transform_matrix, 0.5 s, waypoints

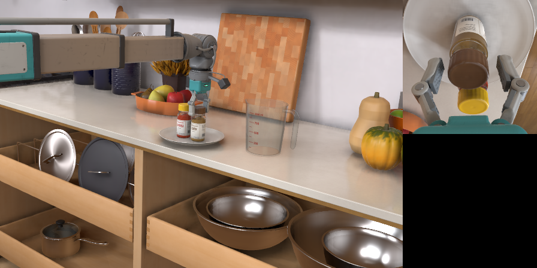R 119 873 94, 0 0 -100, 0 -100 0, 55. Camera 1005 -261 417, -59 77 -26, 78 62 5
matrix: 1.000 -0.001 -0.002 0.119 -0.001 -1.000 0.004 0.873 -0.002 -0.004 -1.000 0.094; gripper: 0.055

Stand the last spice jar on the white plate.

matrix: 1.000 -0.001 -0.002 0.119 -0.001 -1.000 0.003 0.873 -0.002 -0.003 -1.000 0.094; gripper: 0.070
